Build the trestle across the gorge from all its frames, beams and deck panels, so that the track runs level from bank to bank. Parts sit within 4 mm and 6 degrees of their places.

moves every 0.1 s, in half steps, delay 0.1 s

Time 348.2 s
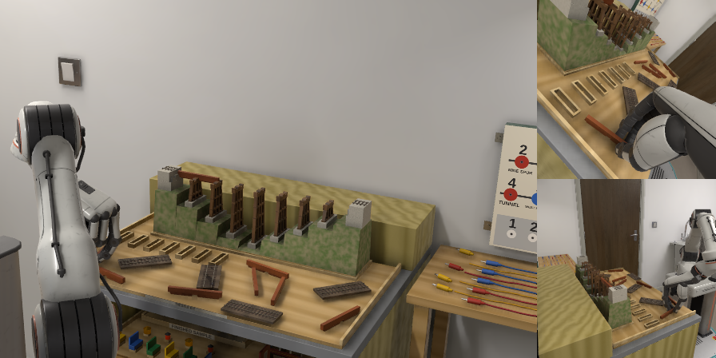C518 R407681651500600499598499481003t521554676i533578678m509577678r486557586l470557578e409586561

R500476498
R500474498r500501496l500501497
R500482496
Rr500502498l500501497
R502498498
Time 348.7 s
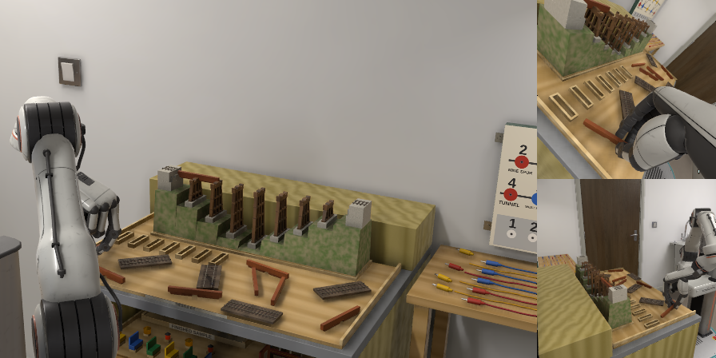C518 R407676651500600499598499481003t522554676i533579678m509577678r486558581l469559574e410584560

Rr499502499
hold
hold
R500512498
R500522498
R502520498
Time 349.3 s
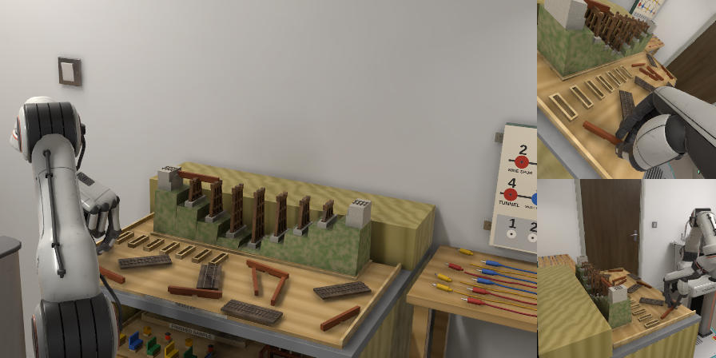C518 R407677651500600499598499481002t521554676i533578678m509577678r485560580l469560572e410585560

R502512498
hold
Rt501514495i499493497m500492496
Rt500505499i500498499m500497499
Rt500499500i500501500m500501500
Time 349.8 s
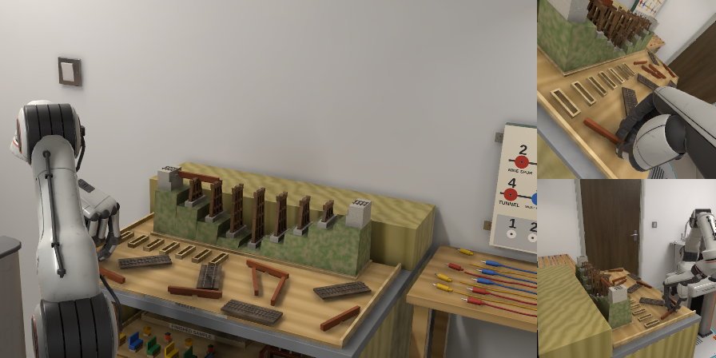C518 R407680651501600499598499481003t521554676i533578678m509578678r485560580l469560572e409585561

Rt500499500i500501500m499501500
Rt500499499i500502500m500502499
Rt500498500i500503500m500502500
Rt500495500i500505500m500506500r500499502l500499502
Rr500498506
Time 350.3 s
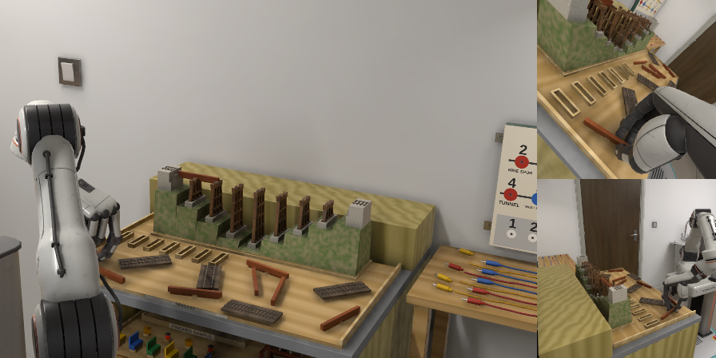C518 R407680651500600499598499481008t521551676i533581678m509581678r485560580l469560572e409585561

Rt500498500i500503500r500499505l501497507
Rr500498509l501499504
Rm500500499r500499507l501498507
Rr500499506l501499506
Rr500500503l501498504
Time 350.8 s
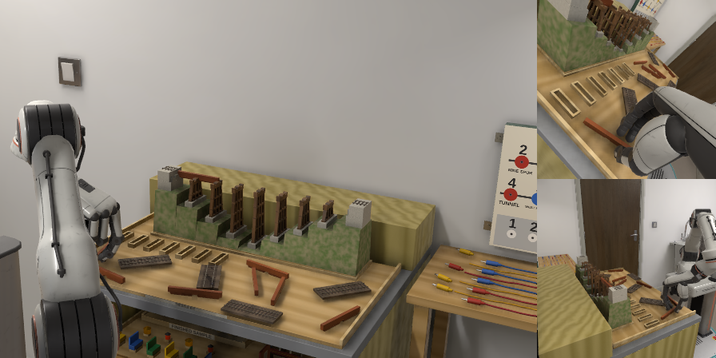C518 R407680651500600499598499481017t521548676i533585678m509586678r486557590l469557579e409585561

Rt500499500r500500502l501500502
Rl501500501
hold
R502500496l500500501
R502502496t500502500i500498500m500498500
R500502498t500504500i500496500m500496500
R500502498i500496500m500496500
